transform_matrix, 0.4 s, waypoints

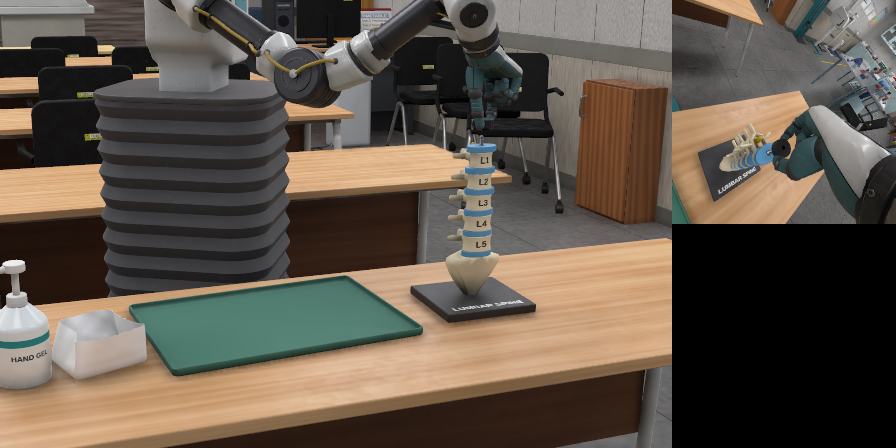R 579 -305 332, 1 -1 -100, 41 91 0, 13, tips 14 28 124, 15 66 125, 7 45 63, -10 43 56, -22 42 51. Base. Camera 598 -1902 575, -16 95 -26, 99 17 1
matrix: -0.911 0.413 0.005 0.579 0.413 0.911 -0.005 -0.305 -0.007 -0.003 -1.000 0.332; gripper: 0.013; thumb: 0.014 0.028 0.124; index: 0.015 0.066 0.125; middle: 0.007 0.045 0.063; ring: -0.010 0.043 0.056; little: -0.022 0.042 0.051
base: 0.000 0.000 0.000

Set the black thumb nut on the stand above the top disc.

matrix: -0.911 0.413 0.000 0.576 0.413 0.911 -0.003 -0.306 -0.002 -0.002 -1.000 0.322; gripper: 0.000; thumb: 0.015 0.042 0.120; index: 0.017 0.053 0.121; middle: 0.007 0.045 0.062; ring: -0.011 0.043 0.055; little: -0.021 0.041 0.052
